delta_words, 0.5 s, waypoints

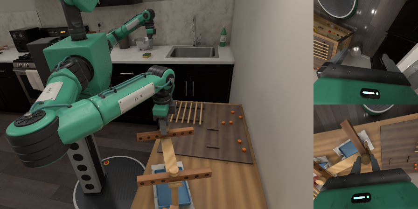R -3 445 573, 1 100 -1, 24 0 97, 29. L -67 335 1458, 0 100 0, -1 0 100, 110. Base. Camera 1504, -4 51 86, 100 8 0

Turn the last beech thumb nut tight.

R right 0 tipaway 1 cw 56 close 28 L right 0 tipaway 0 B500500500
